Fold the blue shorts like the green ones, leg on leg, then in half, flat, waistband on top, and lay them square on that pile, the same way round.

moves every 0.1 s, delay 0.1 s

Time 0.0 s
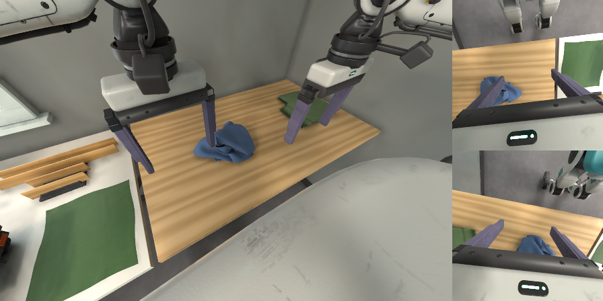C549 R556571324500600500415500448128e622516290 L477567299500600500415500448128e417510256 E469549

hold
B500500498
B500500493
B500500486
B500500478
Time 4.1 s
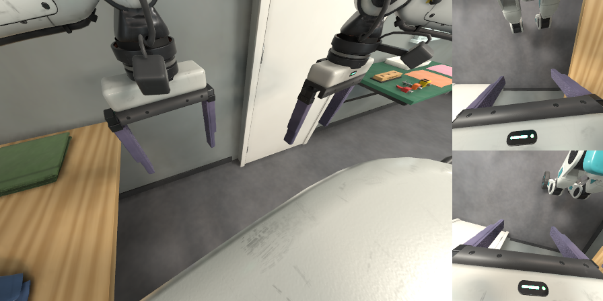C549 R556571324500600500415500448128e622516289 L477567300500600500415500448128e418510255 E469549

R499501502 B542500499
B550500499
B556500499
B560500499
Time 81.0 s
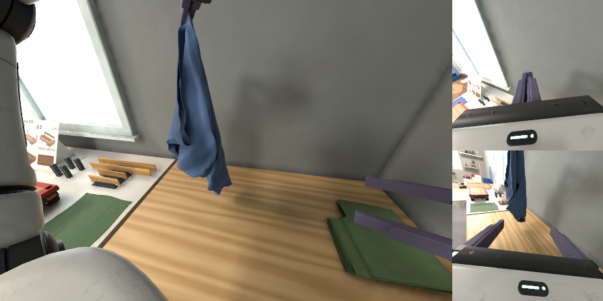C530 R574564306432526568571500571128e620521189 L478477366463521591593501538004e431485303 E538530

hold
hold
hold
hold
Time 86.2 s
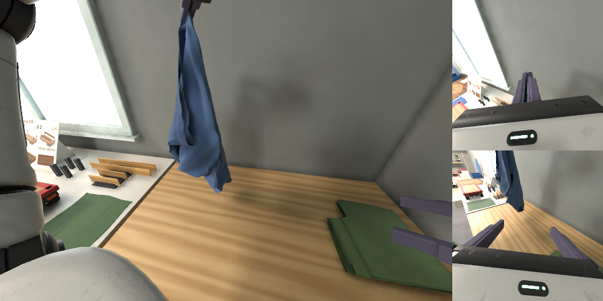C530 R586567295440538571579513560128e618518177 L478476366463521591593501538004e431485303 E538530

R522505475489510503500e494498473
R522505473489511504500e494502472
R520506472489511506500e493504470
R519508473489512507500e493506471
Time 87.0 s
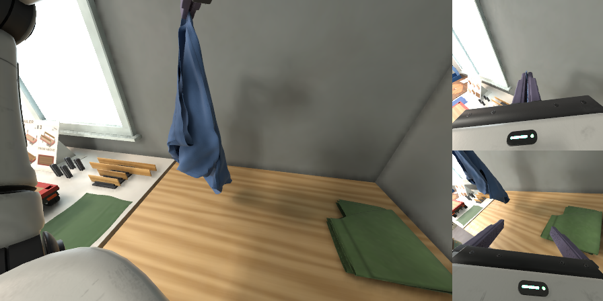C530 R603573272459552575589542519128e613522151 L478477366463521591593501538004e431485303 E538530

R509512488494515511500e495526479
R507510494496516511500e495529482
R506508501498516511500e497532488
R504505509501515511500e500535494
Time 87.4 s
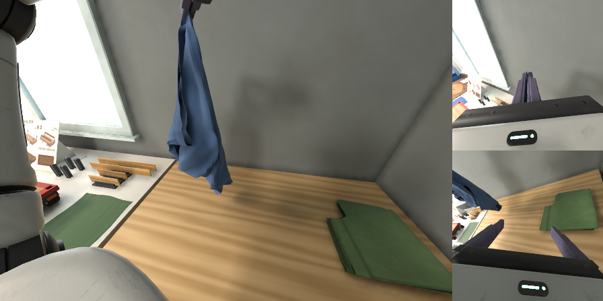C530 R606577268469551580582557495128e610534142 L478477366463521591593501538004e431485303 E538530

R500502515503513511500e502536500
R496497521505511509500e503536505
R493494525506509506500e505532511
R489492527507506502500e506528515
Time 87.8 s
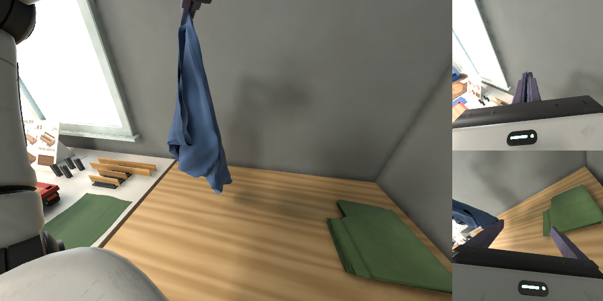C530 R606578276478543588571569484128e611550141 L478477366463521591593500538004e431485303 E538530

R485491527507503498500e507524518
R483490527508500495500e508518521
R481490526508498491500e509512523
R479489524507497488500e509508524
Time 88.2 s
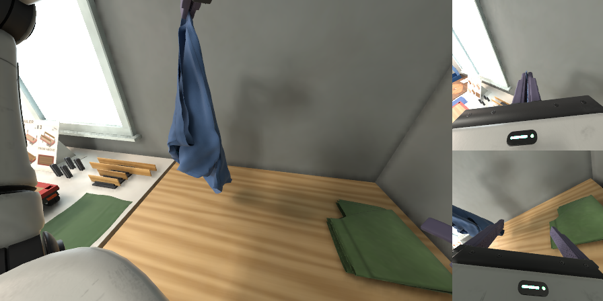C530 R599574288482533593573567490128e614561150 L478477366463521591593501538004e431485303 E538530

R479488523507497487500e508507524
R477486521508496486500e508503523
R475485520509495486500e508500523
R474484518509495486500e507498523
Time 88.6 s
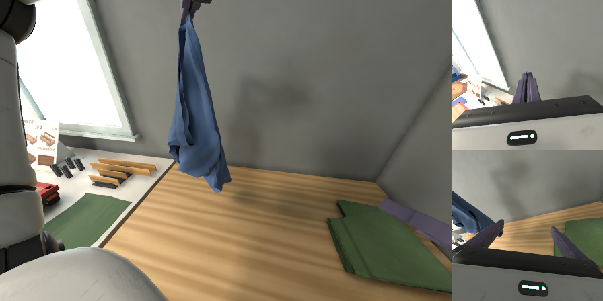C530 R589568298483526595586551502128e618564161 L478477366463521591593501538004e431485303 E538530

R473483515508495486500e506496524
R473483513508494487500e506494521
R473484511508494487500e505492521
R473485509508494488500e505491518
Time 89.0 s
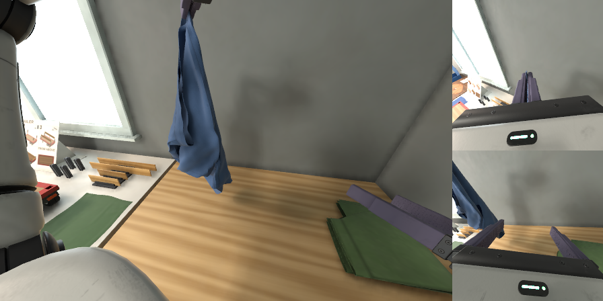C530 R577561305479518596594531514128e621562171 L478477366463521591593501538004e431485303 E538530

R474486507508495489500e504490517
R476487505507495490500e503489516
R479489503506495492500e502491513
R481492502505496493500e502492511
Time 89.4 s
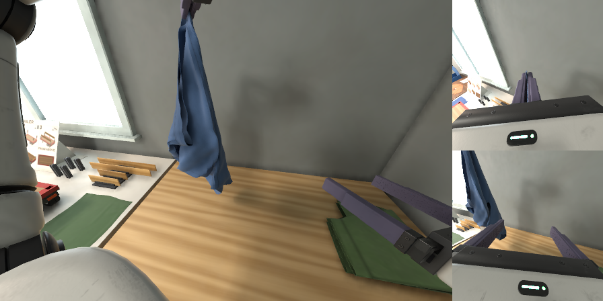C530 R565555308474511596596513525128e622558179 L478477366463521591593501538004e431485303 E538530

R483493501504496493500e501493510
R486494501503497494500e501492509
R490496500503497496500e500494506
R493497500502498497500e500498504
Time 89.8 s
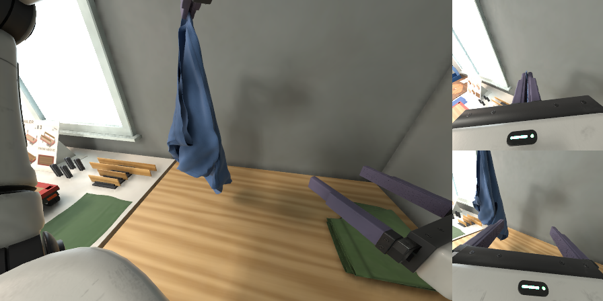C530 R558552308470508595595502530128e623554184 L478477366463521591593501538004e431485303 E538530

R497498500e501498501
Re500498501
R500500500
hold
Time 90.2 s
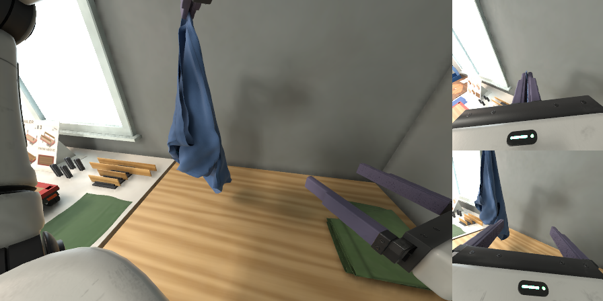C530 R557551308469507595595500531128e623554185 L478477366463521591593501538004e431485303 E538530

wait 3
L501499500 B500500501
R499500500 B500500502
R498500501501499500500 L502500500500501500500 B500500504
R498500501 L503500499 B500500506
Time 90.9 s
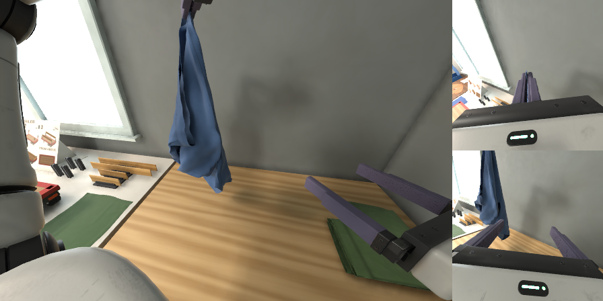C530 R557552308469507595595500531128e623554185 L478477366463521591593501537004e431485303 E538530

R498500501500499500500 L504499500 B500500507
R497500501 L506499500501501500500 B500500508
R497500502 L508499500 B500500510
R497500502500499500500 L509499500500502500500 B500500512
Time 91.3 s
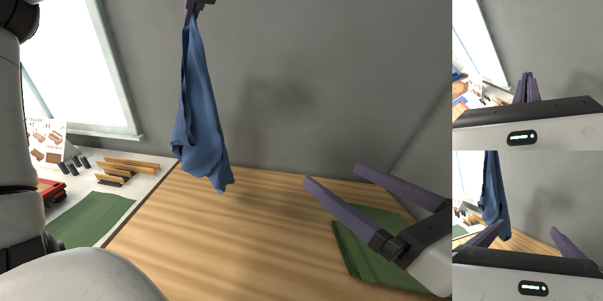C530 R556552309467507594595500533128e623554185 L480477366465521591593500536004e432485304 E538530

R498500501 L510499500500502500500 B500500513
R498499501 L512500500500502500500 B500500515
R498499501 L515500500500503500500 B500500516
R498500501500499500500 L516499501501503500500 B500500517
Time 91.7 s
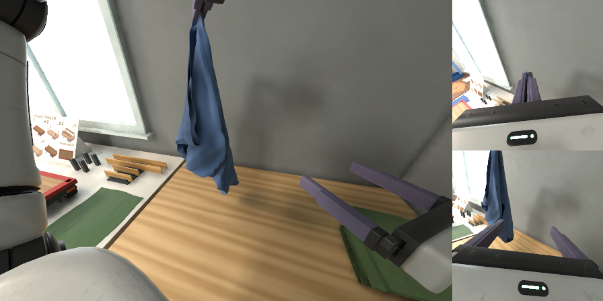C530 R555551310467507594594500533128e623554186 L485477366468521592594500533004e435484304 E538530

R498500501 L517499500501503500500 B500500518
R498500501 L518499499500504500500 B500500519
L519499500500504500500 B500500520
R499500501 L520499499501504500500 B500500521
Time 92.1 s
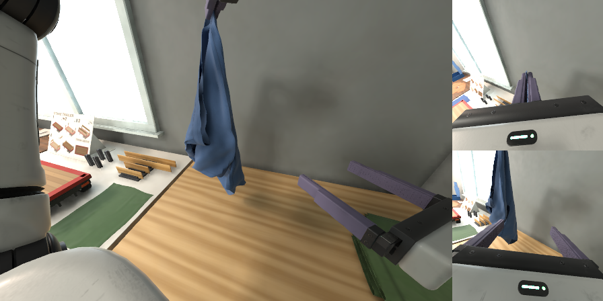C530 R554551310466507594594500534128e623554187 L493477366473521594596500528004e439484304 E538530

R499500501500499500500 L521499499501504500500 B500500522
R498500500 L522499499500504500500 B500500522
R499500500 L523500498500504500500 B500500523
R499500500 L524500497501505500500 B500500523
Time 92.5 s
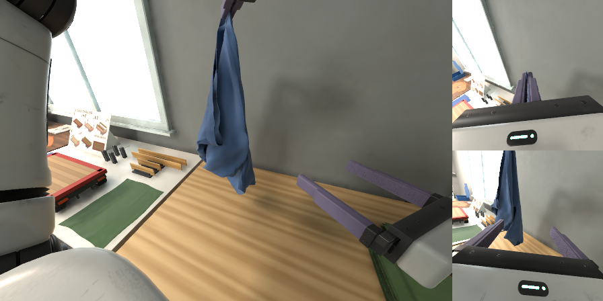C530 R553552311465507593594500535128e623554187 L502477366478521595597500522004e445483304 E538530

R499500501 L525499497501505500500 B500500523
L525499497500505500500e514497495 B500500524
L525499496500505500500 B500500524
L524499495501505500500 B500500524
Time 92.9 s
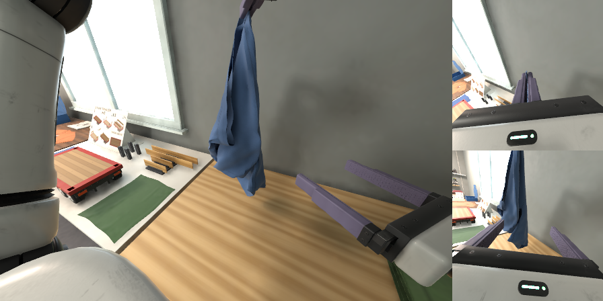C530 R553551311465507593594500535128e623554188 L514477365485521597599500515004e451482303 E538530

L525499495501505500500 B500500524
L525500495500505500500 B500500524
L525500494500505500500 B500500523
L525499493500505500500 B500500523
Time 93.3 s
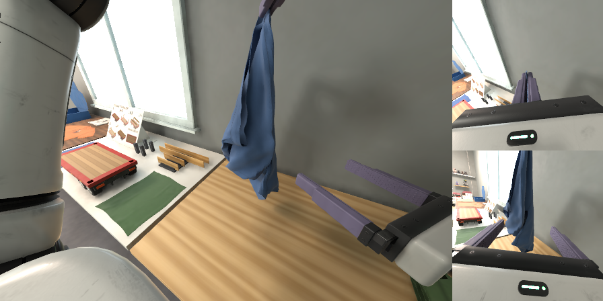C530 R553551311465507593594500535128e623554188 L525477363493521598600500507004e457481302 E538530

R500500499 L525499493501504500500 B500500523
L524499493501504500500 B500500522
R501500499 L523499493500505500500 B500500521
R502499499 L522499493500505500500 B500500520
